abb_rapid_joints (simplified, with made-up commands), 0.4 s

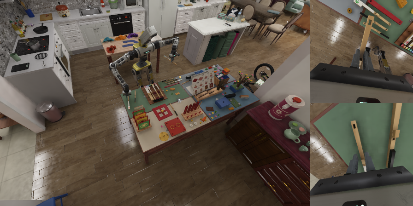R joints 77 84 -107 89 89 -60 -146, 345 -513 38, 0 0 -100, 48 88 0, 21. L joints 109 69 -94 123 103 -98 55, 350 271 283, 0 0 -100, 0 -100 0, 11. Torso joints 455. Base. Camera 1416 -962 1407, -45 40 -80, 63 77 3
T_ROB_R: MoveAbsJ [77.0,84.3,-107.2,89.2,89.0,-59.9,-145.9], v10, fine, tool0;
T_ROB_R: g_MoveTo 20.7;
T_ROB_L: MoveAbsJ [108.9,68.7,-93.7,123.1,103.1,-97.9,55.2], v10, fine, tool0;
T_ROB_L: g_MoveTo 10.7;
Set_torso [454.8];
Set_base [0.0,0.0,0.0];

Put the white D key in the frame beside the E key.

T_ROB_R: MoveAbsJ [75.4,82.0,-109.6,86.8,89.6,-55.8,-146.0], v60, fine, tool0;
T_ROB_L: MoveAbsJ [108.7,68.8,-93.8,123.2,103.0,-97.8,55.2], v10, fine, tool0;
T_ROB_L: g_MoveTo 0.0;
Set_torso [455.8];
